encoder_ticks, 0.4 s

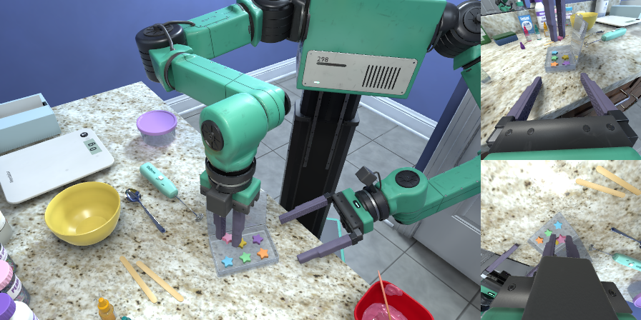R joints 77 55 -75 106 84 -96 72, 483 -227 61, 0 0 -100, -38 -93 0, 20. L joints 43 40 -86 100 -43 2 -89, 434 -109 15, 36 -87 -32, -92 -39 0, 80. Torso joints 788. Camera 831 -185 539, -75 -6 -66, -12 99 4
2920,2674,1196,3254,3001,954,2865,20,2540,2509,1067,3188,1562,2067,1037,80,788

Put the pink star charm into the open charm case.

2893,2693,1186,3275,2983,982,2830,16,2541,2509,1067,3189,1563,2066,1038,80,788
